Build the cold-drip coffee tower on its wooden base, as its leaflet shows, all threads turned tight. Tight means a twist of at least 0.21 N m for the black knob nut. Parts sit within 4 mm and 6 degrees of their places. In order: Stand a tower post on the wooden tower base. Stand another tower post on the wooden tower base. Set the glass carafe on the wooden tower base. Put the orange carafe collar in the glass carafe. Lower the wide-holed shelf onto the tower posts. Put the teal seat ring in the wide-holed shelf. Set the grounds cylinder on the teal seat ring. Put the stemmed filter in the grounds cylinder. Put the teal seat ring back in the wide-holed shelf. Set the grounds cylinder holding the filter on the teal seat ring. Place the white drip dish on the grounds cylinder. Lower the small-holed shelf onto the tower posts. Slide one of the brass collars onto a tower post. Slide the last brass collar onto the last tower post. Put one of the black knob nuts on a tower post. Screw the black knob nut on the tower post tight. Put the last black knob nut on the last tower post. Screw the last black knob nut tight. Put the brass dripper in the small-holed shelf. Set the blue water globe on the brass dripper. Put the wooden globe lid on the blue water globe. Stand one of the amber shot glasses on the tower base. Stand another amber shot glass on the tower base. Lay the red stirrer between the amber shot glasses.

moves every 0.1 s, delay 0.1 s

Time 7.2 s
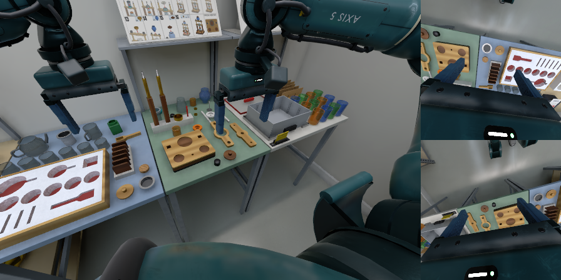C543 R520558323500600499408500461110e592515314 L439557323500600500408500460110e394519265 E477542

hold
B500499501
B502495503
B503490506
B505485510
B506481513
B508477516
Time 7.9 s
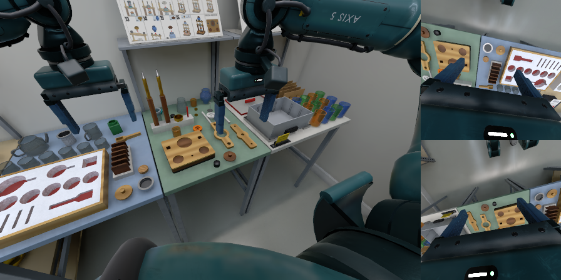C542 R520558323500600499408500461110e593515316 L439557323500600501408500460110e395519265 E477542

B509473518
B510470520
B511467522
B512465524
B513464525
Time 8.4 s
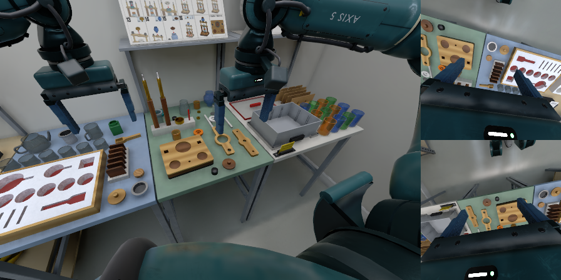C542 R520558323500600499408500461110e592515314 L439557323500600501408500460110e394519265 E477542

B513463525
B513463525
B512463525
B512465525
B511466523
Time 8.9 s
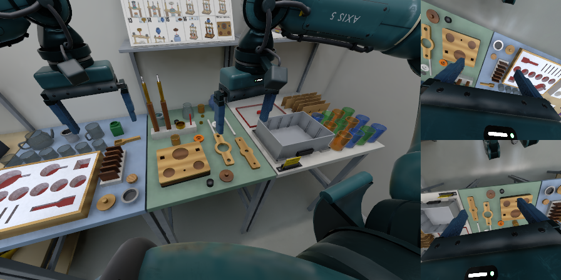C543 R520558323500600499408500461110e592515314 L439557323500600501408500460110e394519265 E477542

B511468521
B510471519
B509475518
B507479515
B505483512
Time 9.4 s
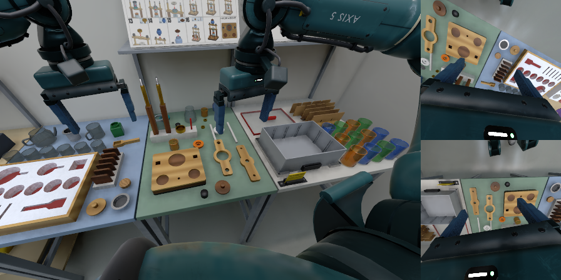C543 R520558323500600499408500461110e593515315 L439557323500600500408500460110e395519265 E477542

B504487508
B503492505
B502496503
B505495505
B513488512
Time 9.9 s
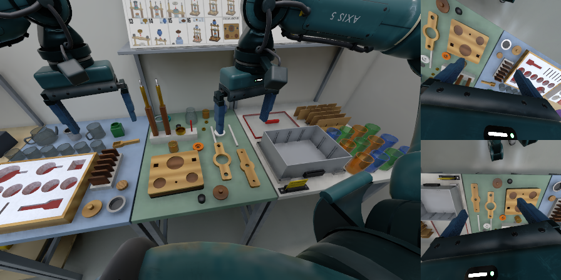C542 R520558324500600499408500461110e593515315 L439557323500600501408500460110e395519265 E477542

B522479519
B529473524
B531472526
B529474525
B522479520
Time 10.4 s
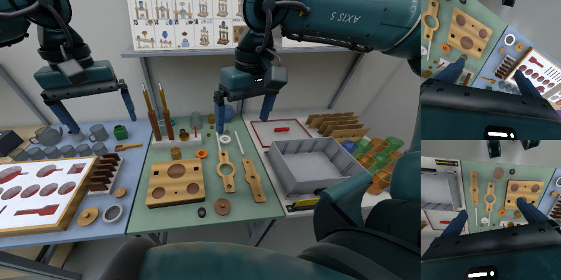C543 R520558323500600499408500461110e592515317 L439557323500600500408500460110e395519265 E477542

B514487513
hold
hold
hold
hold
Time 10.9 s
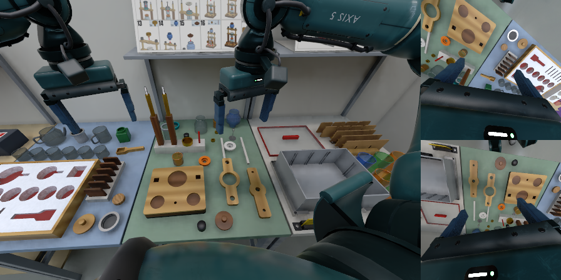C542 R520558324500600499408500461110e593515315 L439557323500600501408500460110e395519265 E477542

hold
hold
hold
R500501500 L500501500
R500507500e500507500 L500507500e500507500
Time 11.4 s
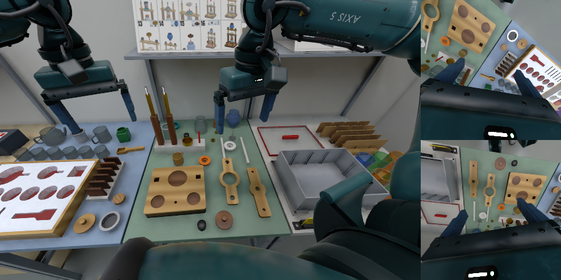C543 R520558323500600499408500461110e592515314 L439557323500600501408500460110e394519265 E477542

R500515500e500515500 L500515500e500515500
R500521500e500521500 L500521500e500521500
R500523500e500522500 L500523500e500522500
R500522500e500522500 L500522500e500522500
R500515500e500517500 L500516500e501517500
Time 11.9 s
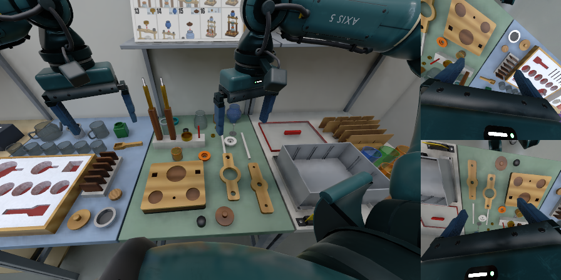C543 R520559323500600499408500461110e593514314 L439557323500600500408500460110e394518265 E477542

R500507500 Le501508500
R500501500
hold
hold
hold
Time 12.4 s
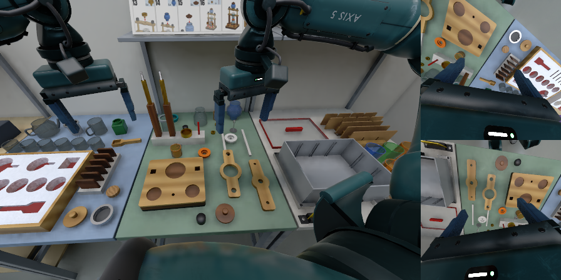C543 R520558323500600499408500461110e592514314 L439556323500600501408500460110e395518265 E477542

L500499501499496500460
L500496501498491499460
L501495503497487498460
L501495506496484497460
L501496508496482497460
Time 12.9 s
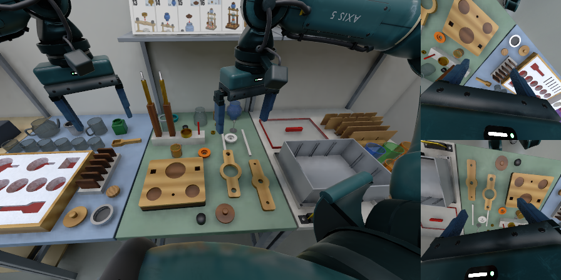C543 R520558323500600499408500461110e592514314 L439554325504600496419501441078e397518266 E477542

L501496509496481497468
L501497509496482497500
L501498509496482497500
L502498510497482497500
L502498511497482496500
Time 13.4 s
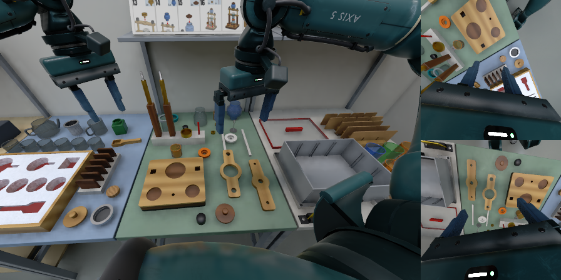C543 R520558323500600499408500461110e592514314 L439553330511599492441500419050e401518269 E477542

L502498511498482495500
L502499511498482496500
L502498511498481496500
L502498512498482495500
L501499513499482495500
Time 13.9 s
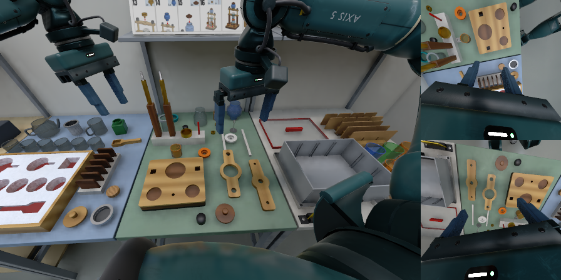C543 R520558323500600499408500461110e592514314 L441552337524597493475500403050e403519272 E477542

L501499513499482495500
L502499514500482495500
L502499515500482495500
L502499515500482495500
L501499515500482496500
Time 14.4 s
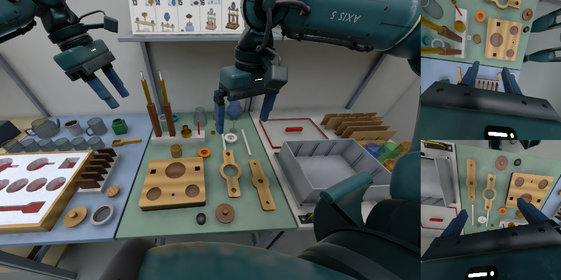C543 R520558323500600499408500461110e592514314 L441551344533595501505500400050e405520273 E477542

L501498516501481496500
L501498516502481495500
L500498517502482495500
L500498518502482495500
L501497519502482496500
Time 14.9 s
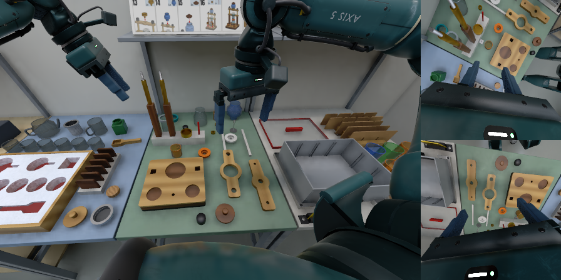C543 R520558323500600499408500461110e592514314 L442550354538591517542500409050e405521273 E477542

L501497519502482496500
L501496520503482496500e502496500
L500495521503482496500
L500494522504482496500
L500495524504482496500
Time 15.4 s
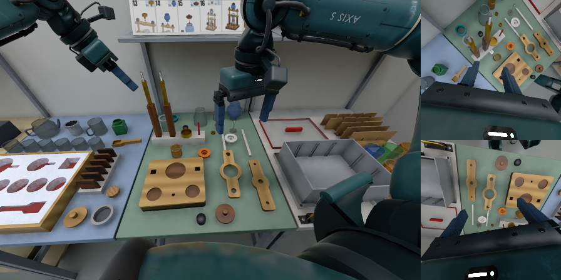C543 R520558323500600499408500461110e592515314 L442548365536586535570500428050e407520274 E477542

L501497527504481497500
L502499529504481497500
L505504531504482497500
L505510531504484498500
L504512522504488499500
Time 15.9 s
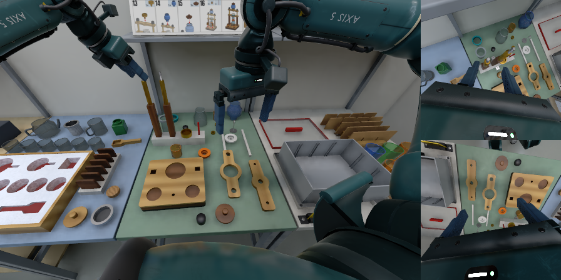C543 R520558323500600499408500461110e592515314 L444550380527582551589500454050e417521279 E477542

L502511512503493500500
L500508504501497500500
hold
hold
L500500500
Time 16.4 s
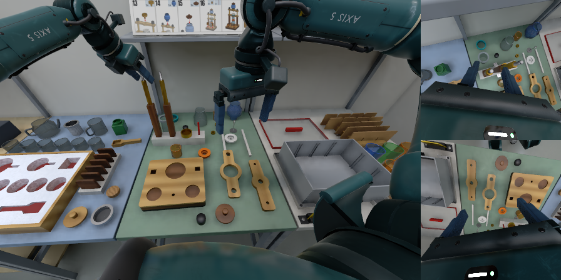C543 R520558323500600499408500461110e592515314 L444552382524581553591500458050e418522280 E477542

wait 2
L500504499
L499509498
L498515499501499500500
L499517500
L499515499500500500500
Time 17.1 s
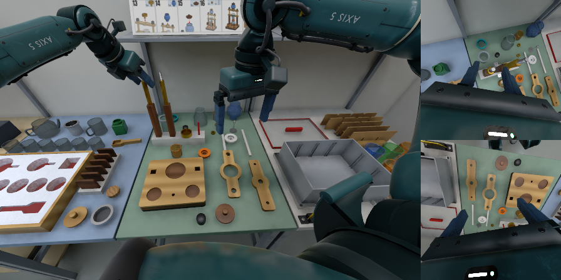C543 R520558323500600499408500461110e593515314 L444559382524581554591501459050e415524280 E477542

L500510499
L500505500
hold
hold
L500500500500500500460
L500500500500500500460
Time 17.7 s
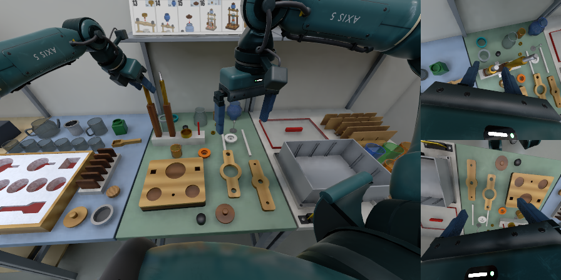C543 R520558323500600499408500461110e592515314 L444561382524581554591500459048e414526280 E477542

L500500500500500500460
L500500500500500500461
hold
hold
hold
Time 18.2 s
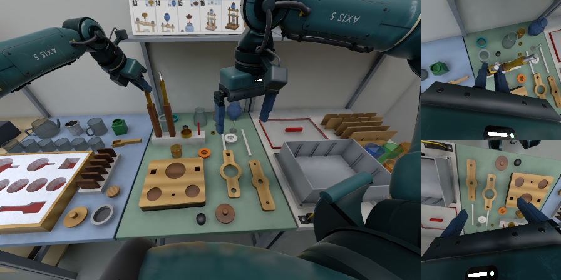C543 R520558323500600499408500461110e592515314 L444561382524581554591500459016e414526280 E477542

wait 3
L500495500
L500489500
L501483500
L501481499
L500481494
